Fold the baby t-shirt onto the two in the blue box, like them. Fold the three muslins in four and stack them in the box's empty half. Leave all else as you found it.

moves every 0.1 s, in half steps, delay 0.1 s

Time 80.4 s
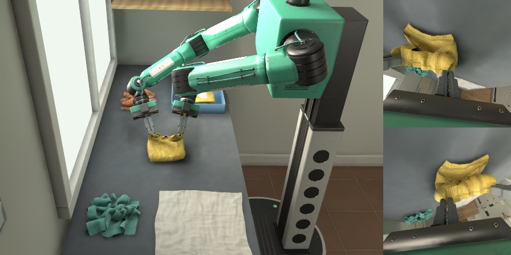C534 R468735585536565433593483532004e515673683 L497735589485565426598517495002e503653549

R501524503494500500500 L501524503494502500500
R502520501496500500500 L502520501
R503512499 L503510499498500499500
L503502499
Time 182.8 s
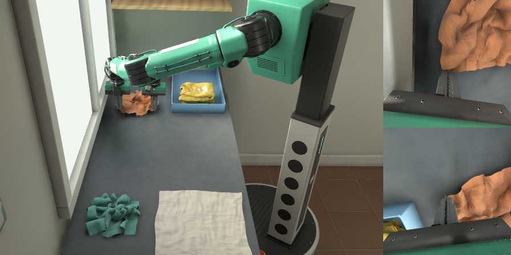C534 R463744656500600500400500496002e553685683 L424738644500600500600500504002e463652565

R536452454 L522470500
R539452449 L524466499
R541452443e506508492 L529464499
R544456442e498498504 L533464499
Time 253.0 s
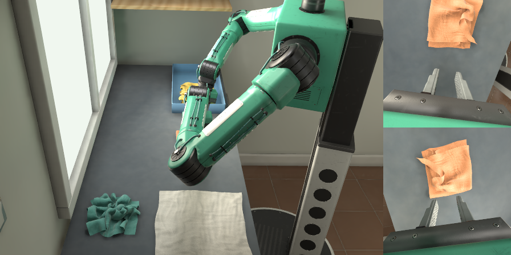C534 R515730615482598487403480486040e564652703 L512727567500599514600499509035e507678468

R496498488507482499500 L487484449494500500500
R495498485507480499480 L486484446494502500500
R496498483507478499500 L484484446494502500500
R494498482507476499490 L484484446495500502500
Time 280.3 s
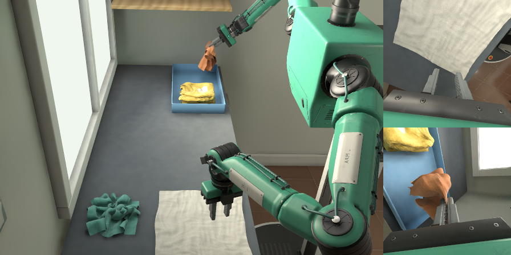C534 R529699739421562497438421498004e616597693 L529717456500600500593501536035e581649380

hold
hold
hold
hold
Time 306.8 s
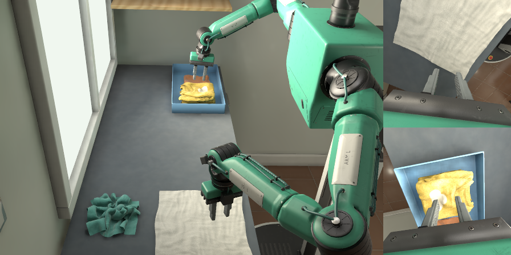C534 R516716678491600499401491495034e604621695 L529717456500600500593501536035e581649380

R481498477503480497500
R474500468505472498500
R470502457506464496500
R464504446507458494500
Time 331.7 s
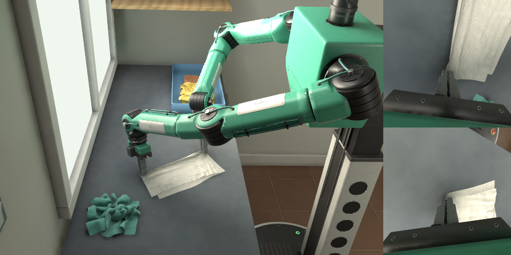C534 R522748575513597479552475418002e547655665 L463747538513597480552476418002e526662495

R502498496
hold
hold
R503498499 L505496498
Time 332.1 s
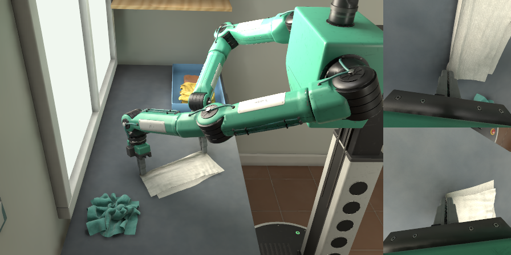C534 R522748575513597479552475418002e547655665 L462748538513597480552476418002e527662498

R501498498503500499512 L507496499500500500512
R500496500504500500500 L504494500502500501500
R497492503506500502514 L502492505503500503514
R495490507508500506500 L499490508507500505500
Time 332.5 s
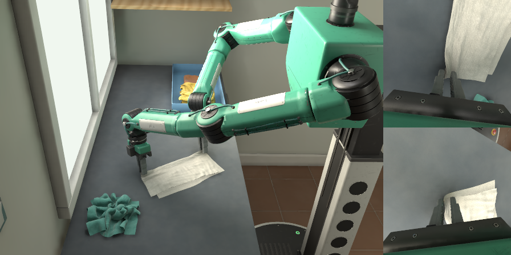C534 R522748576513597480552477418024e546655665 L462747539512597481552477418024e527662498

R494486508510500506507 L497486507510500506507
R495476507514500508500e484484496 L498476506514500508500
R498470506514500508500 L498470504516500509500
R499478502508500506500 L501478503
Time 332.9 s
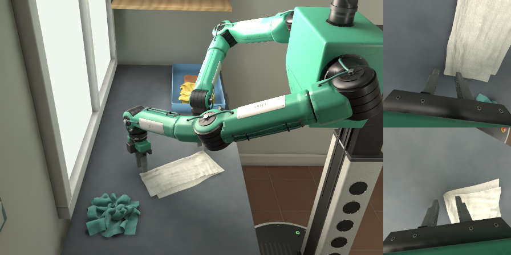C534 R520744578507599489552487416035e545653665 L461744541507599488553486416035e525662489

L502490501504500502500
hold
hold
hold
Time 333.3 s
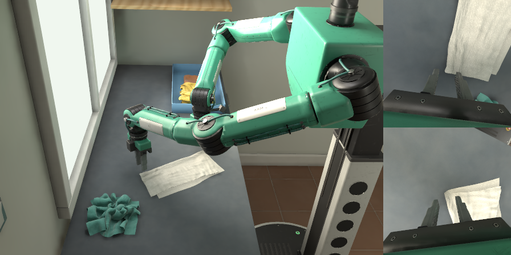C534 R520742578506599491553489416035e544652665 L461742541506599491553490416035e524663484

hold
R502498494 L504498495
R503498493 L505498493
hold
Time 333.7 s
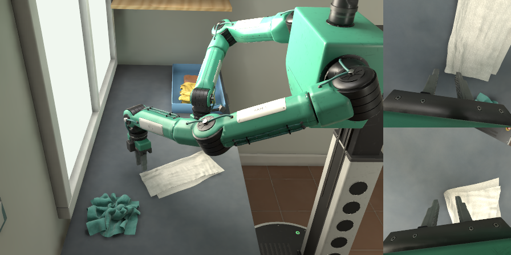C534 R520742578506599491553489416035e544652665 L461742541506599491553490416035e524663484

hold
hold
R500484500506492502500 L513486490503492503500e495496470
R496468500508484506500 L523472481506486507500
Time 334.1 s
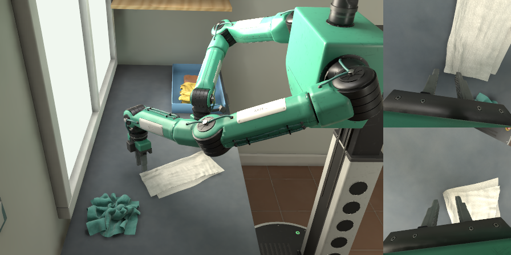C534 R520742577506599491553490416035e544652664 L461742541506599492554490416035e524663483

R491458501510478508500 L533464473510478508500
R488456502510474508500 L542462472510472506500
R484464502508470506500 L545470475508470506500
R482476501505468504500 L543482479505468504500
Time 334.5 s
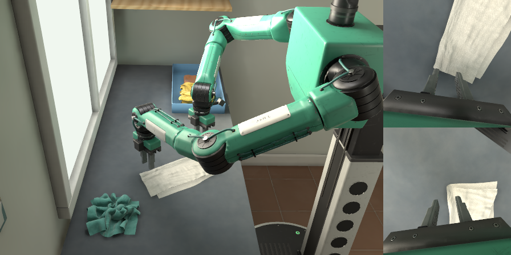C534 R517734578501600499568499426035e541648663 L468734535500600498568498427035e524664465

R481486499502466501500 L543492481502468501500
R479490498500466500500 L542496483501468498500
R478494495498468499500 L541500485500468500500
R479494493498468499500 L541500485500468500500
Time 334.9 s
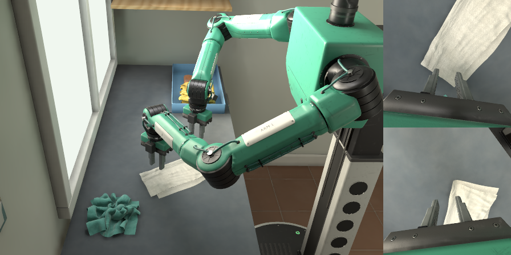C534 R513731578500600500584500446035e538644662 L477733532500600500584500445035e527667454

R477494493498468499500e483486489 L540498486500468500500
R475494492496468498500e483484489 L540498486500466500500
R474494494496466498500 L540500488500468500500
R474496494496466498500 L538500488500468500500
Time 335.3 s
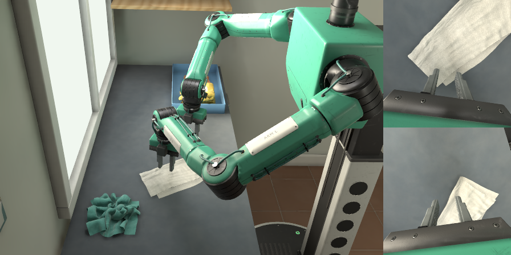C534 R507730577501600498595498468035e535642660 L486733529499600500595501468035e531672448

R475496492494468500500 L539500490501468498500
R474496489494468500500 L536498491500468500500
R473496491494468500500 L536500491500468500500
R473496491493468497500 L536500491500468500500e514512486
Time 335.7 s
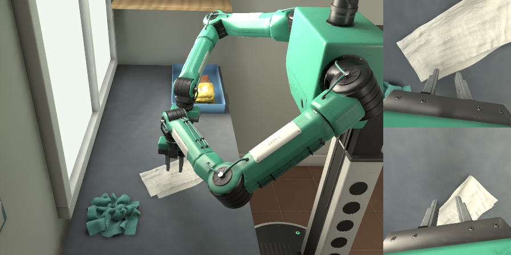C534 R501730575503600495600496493035e533640658 L493733527499600500600501492035e535676444

R472496490490470498500 L536500491500468500500
R472498488490470498500 L535500493500468500500
R474498489490468498500 L535500495500468500500
R472496488489468500500 L535500495500470500500
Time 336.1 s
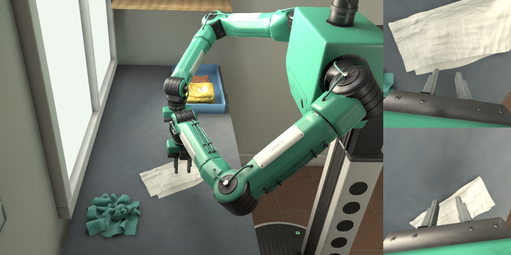C534 R495730573507599489598494517035e532640656 L501734526500600500599500516035e538679441

R472496488489470500500 L535500495500470500500
R474498489487470499500 L534500497500468500500
R472498488487470501500 L532500496500468500500
R472498488487472501500 L532502496500470500500
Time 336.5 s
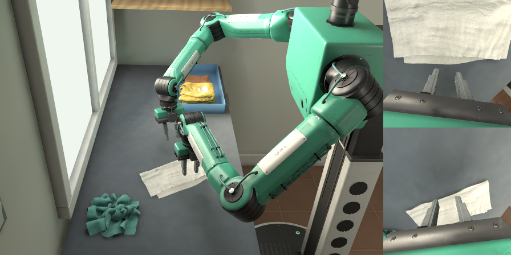C534 R488729571511598482592496539035e530641654 L508734525499600500592501539035e543683439

R478498491489476500500 L527500498500476500500
R485498494491484501500 L518500499500484500500
R493498497496492500500 L511500500500492500500
hold
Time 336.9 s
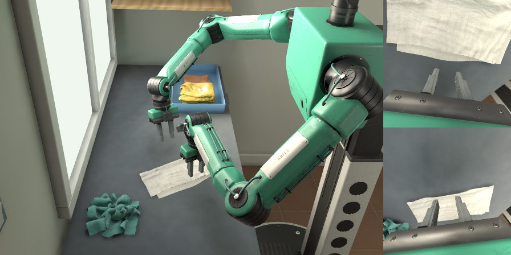C534 R484729569515596477585500553035e529643652 L512734525500600500585500553035e546687439

L503498499
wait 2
R503498499
L500498500
R504498502 L499498502
hold
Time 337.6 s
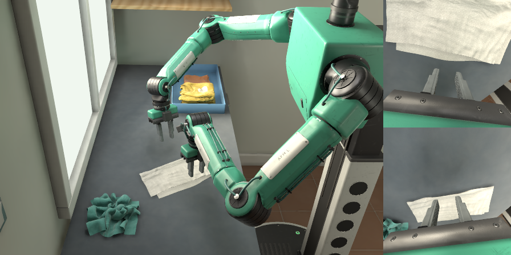C534 R484729569515596477585500553035e529643652 L512734525500600500584500553035e547687439

hold
hold
L511506515500500500515
L522512535
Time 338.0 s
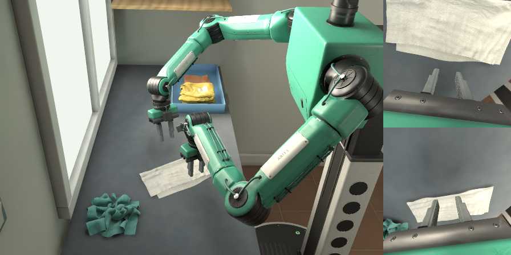C534 R484729570515596477585500553035e529643652 L512734525500600500584501554035e547687439

L531520550
L534526558
L532538559
L529546551
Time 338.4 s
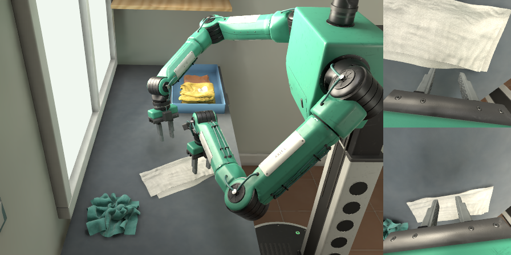C534 R484729570515596477585500553035e529643652 L518740537500600500584500554050e547691447

L519544532
L510536513503500499500
L503520503
hold
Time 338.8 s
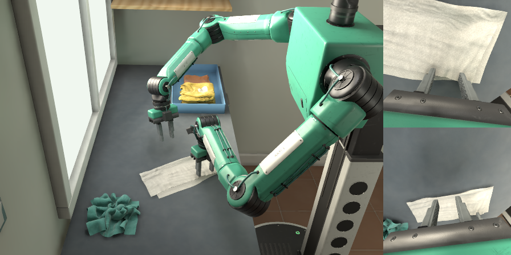C534 R484729570515596477585500553035e529643652 L522749543501600500584500554050e550694454

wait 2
L503500497
hold
L501500498
L501500498
